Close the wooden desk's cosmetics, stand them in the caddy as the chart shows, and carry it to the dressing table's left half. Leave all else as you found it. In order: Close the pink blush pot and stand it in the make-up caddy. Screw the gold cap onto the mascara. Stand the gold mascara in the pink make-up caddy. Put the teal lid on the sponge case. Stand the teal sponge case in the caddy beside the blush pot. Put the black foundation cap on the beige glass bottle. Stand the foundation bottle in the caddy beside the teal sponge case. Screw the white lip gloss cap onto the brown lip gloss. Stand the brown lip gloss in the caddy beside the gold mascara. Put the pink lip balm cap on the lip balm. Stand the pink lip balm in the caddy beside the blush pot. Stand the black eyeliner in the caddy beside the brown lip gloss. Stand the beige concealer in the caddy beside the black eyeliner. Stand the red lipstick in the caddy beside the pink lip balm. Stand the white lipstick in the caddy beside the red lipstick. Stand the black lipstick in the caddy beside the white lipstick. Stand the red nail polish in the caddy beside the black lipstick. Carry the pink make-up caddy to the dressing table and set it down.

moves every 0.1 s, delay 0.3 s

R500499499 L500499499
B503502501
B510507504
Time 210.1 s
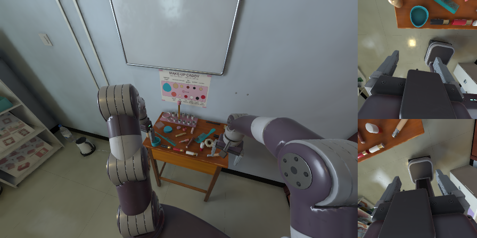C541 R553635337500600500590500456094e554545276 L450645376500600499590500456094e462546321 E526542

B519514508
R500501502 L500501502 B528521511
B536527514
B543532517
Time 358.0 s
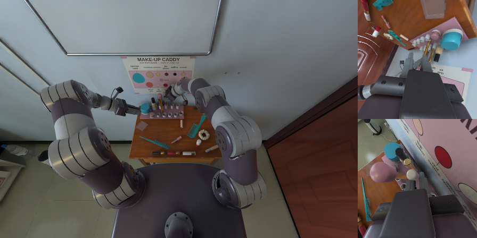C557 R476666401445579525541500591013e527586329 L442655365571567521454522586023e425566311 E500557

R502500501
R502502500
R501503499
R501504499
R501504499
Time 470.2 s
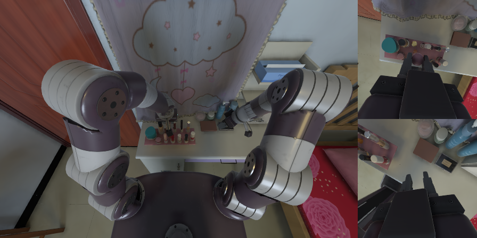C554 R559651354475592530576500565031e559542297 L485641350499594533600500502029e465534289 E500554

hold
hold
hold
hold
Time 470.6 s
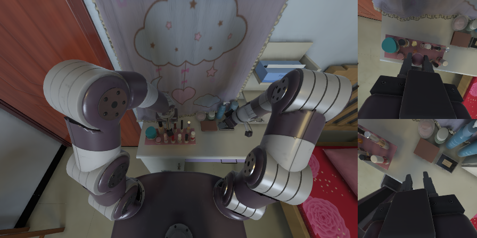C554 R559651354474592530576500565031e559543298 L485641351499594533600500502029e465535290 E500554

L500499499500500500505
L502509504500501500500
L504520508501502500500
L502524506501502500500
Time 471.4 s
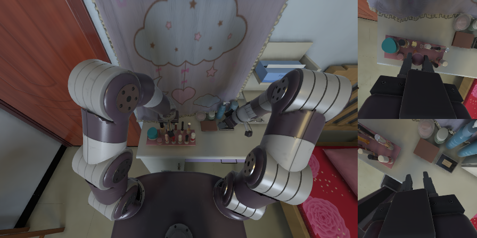C554 R559651354475592530576500565031e559543298 L486651353500594533600500500029e469540298 E500554

L500504498
L499504498
L499503498
L499501498
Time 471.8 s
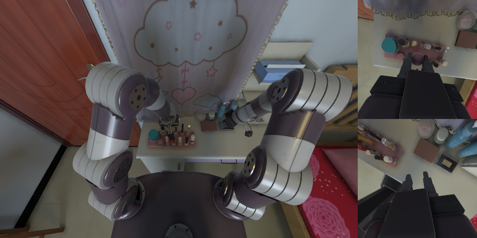C554 R559651354475592530576500565031e559543298 L487656353500594533600500500029e471542301 E500554

hold
hold
L499500498
L499502499
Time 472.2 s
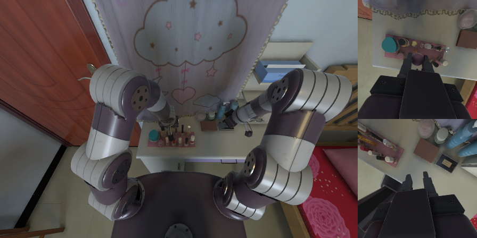C554 R559651354475592530576500565031e559543298 L487658353500594534600500499029e471543302 E500554

L499504499
L499506499
hold
hold
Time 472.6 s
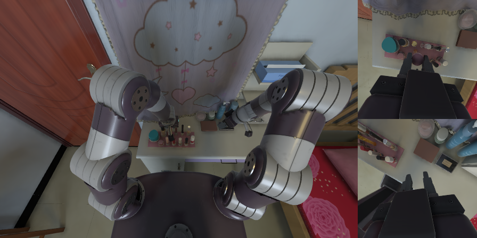C554 R559651354475592530576500565031e559543299 L486658354500594534600500499029e471544302 E500554

L499503498499500500490
L499502499499500500523
L499501499
L499501499499500500500
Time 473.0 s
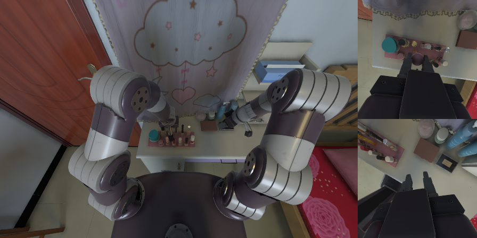C554 R559651354475592530576500565031e560543299 L487658354500594535600500500029e471544302 E500554

hold
L500497498
L500484496
L499472494
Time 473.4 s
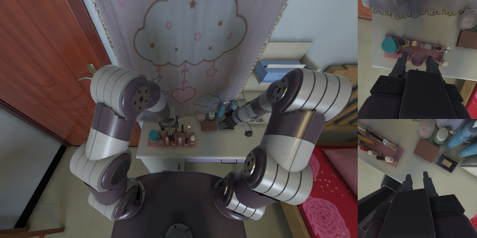C554 R559651354475592530576500565031e559543298 L486658353500594534600500500052e471544302 E500554

L496465489
L493463483
L489461477
L486460473
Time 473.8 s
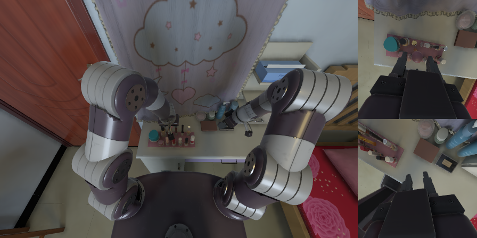C554 R559651354475592530576500565031e559543298 L486650352500594534600500500052e468537295 E500554

L486459471
L487462473499500500500
L491476483
L496491494
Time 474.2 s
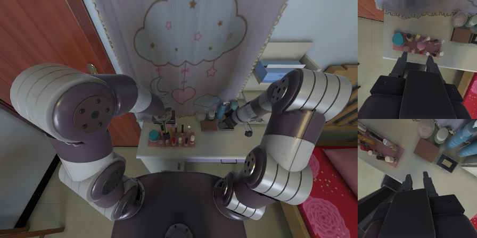C554 R559651354474592530576500565031e559543298 L483635344500594534600500499052e461531280 E500554

L499499499
hold
hold
hold
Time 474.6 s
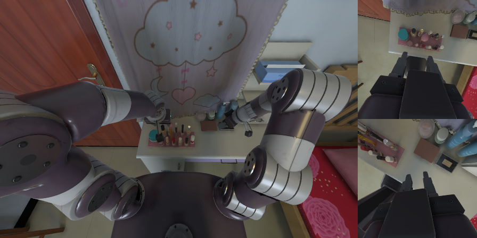C554 R559651354475592530576500565031e560543299 L479625337500594534600500499052e454529268 E500554

hold
hold
hold
hold
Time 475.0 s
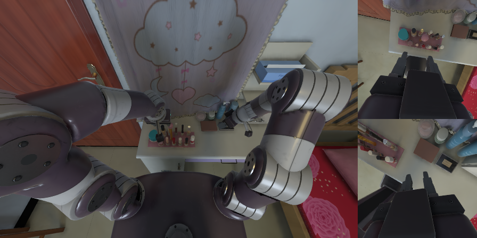C554 R559651354475592530576500565031e560543298 L479625337500594534600500499052e454529268 E500554

hold
hold
hold
hold
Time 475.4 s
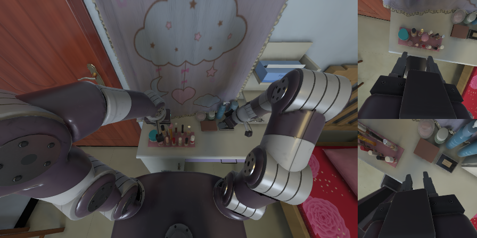C554 R559651354475592530576500565031e560543298 L479625337500594533600500500052e454529268 E500554

hold
hold
hold
hold
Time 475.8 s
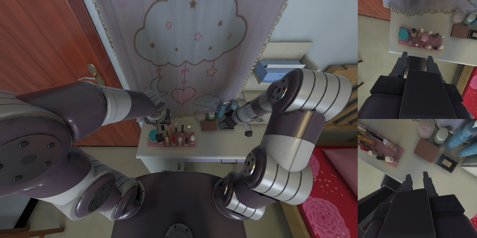C554 R559651354475592530576500565031e560543298 L479625337500594534600500500052e454529268 E500554

done
